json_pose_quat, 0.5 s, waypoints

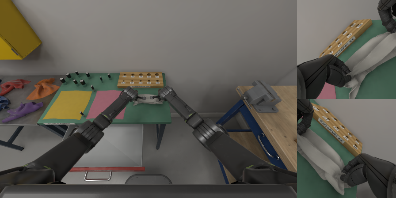R 638 -83 842, 0 1 -100, 100 1 0, 0, tips 15 33 104, 19 45 105, 4 45 105, -11 40 103, -23 41 92. L 635 91 838, 0 0 -100, -100 -1 0, 2, tips 13 -37 102, 18 -49 105, 4 -53 104, -11 -46 102, -23 -49 92. Base. Head 0 52. Camera 128 1 1496, 61 0 -79, 0 -100 0
{"right": {"position": [0.638, -0.083, 0.842], "rotation": [0.001, -0.703, -0.712, -0.003], "gripper": 0.000, "thumb": [0.015, 0.033, 0.104], "index": [0.019, 0.045, 0.105], "middle": [0.004, 0.045, 0.105], "ring": [-0.011, 0.040, 0.103], "little": [-0.023, 0.041, 0.092]}, "left": {"position": [0.635, 0.091, 0.838], "rotation": [0.002, -0.709, 0.705, 0.000], "gripper": 0.002, "thumb": [0.013, -0.037, 0.102], "index": [0.018, -0.049, 0.105], "middle": [0.004, -0.053, 0.104], "ring": [-0.011, -0.046, 0.102], "little": [-0.023, -0.049, 0.092]}, "base": [0.000, 0.000, 0.000], "head": [0.000, 0.908]}

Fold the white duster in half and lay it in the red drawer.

{"right": {"position": [0.638, -0.088, 0.867], "rotation": [-0.005, -0.703, -0.711, -0.007], "thumb": [0.015, 0.046, 0.099], "index": [0.017, 0.036, 0.102], "middle": [0.004, 0.041, 0.104], "little": [-0.023, 0.040, 0.092]}, "left": {"position": [0.635, 0.091, 0.863], "rotation": [0.007, -0.710, 0.705, -0.003], "gripper": 0.000, "thumb": [0.014, -0.043, 0.099], "index": [0.017, -0.040, 0.102]}, "head": [-0.013, 0.909]}
